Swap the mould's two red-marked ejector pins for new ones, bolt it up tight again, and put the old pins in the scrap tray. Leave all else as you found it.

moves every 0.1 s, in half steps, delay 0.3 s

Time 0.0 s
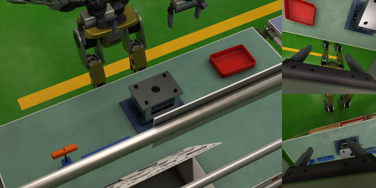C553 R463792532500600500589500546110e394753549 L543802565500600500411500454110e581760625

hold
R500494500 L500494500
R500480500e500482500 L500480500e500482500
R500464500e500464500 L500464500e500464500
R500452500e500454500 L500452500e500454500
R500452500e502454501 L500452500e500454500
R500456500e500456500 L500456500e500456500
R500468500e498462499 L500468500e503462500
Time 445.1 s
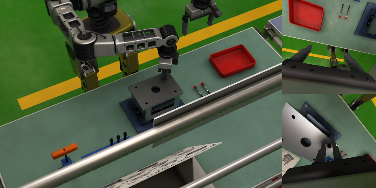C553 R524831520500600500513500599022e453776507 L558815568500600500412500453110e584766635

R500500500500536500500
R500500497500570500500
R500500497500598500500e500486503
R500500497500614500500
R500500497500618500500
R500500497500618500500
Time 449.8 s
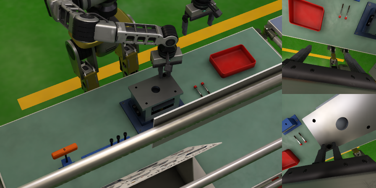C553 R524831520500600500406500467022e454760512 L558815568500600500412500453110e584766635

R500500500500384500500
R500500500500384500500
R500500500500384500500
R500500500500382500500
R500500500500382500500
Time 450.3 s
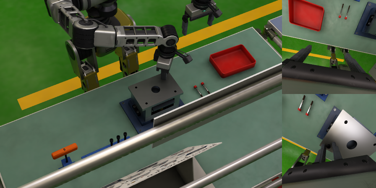C553 R524831520500600500483500401022e454765510 L558815568500600500412500453110e584766635

R500500500500384500500e500508497
R502500501502384501500
R500500500500384500500
R500502500500384500500
R500500500500384500500
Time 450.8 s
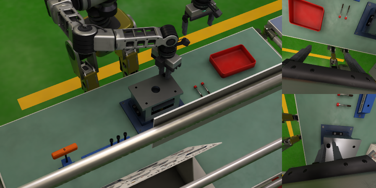C553 R524830520500600500578500438022e453769508 L558815568500600500412500453110e584766635

R500500500500384500500
R500500500500384500500
R500500500500384500500e503504500
R500500500502384501500
R500500500500384500500
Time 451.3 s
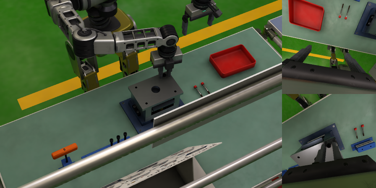C553 R524831520500600500592500538022e453773507 L558815568500600500411500453110e584766635

R500500500500390500500
R500500500500430500500
R500500500500474500500
hold
hold
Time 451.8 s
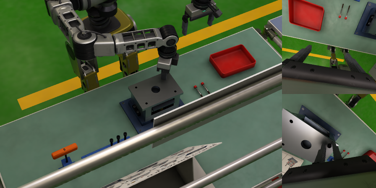C553 R524830520500600500517500599022e453775507 L558815568500600500412500453110e584766635

R500500500500516500478
R500500500500536500500
R500500497499570502500
R500500497499600502500
R500500497499614502500e502484504
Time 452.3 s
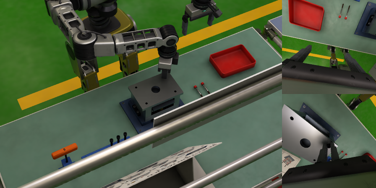C553 R524831520500600500520499598012e453776507 L558815568500600500412500453110e584766635

R500500497498618499500
R500500497498618499500
R501500498500616500500
R501500498500616500500
R501500498500618500500
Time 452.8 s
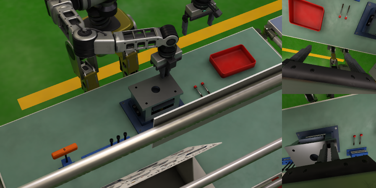C553 R524831520500600500590500543012e453773507 L558815568500600500412500453110e584766635

R501500498499618502500
R501500498499618502500e501482506
R501500498498616499500
R501500498498616499500
R503500497498618499500
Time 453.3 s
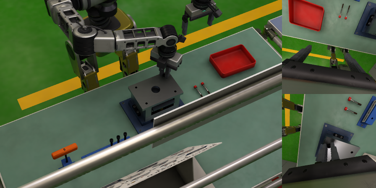C553 R524831520500600500581501441012e454771508 L558815568500600500412500453110e584766635

R503500497498618499500
R503500497500616500500e504480508
R503500497499616502500
R503500497497618500500
R503500497497618500500
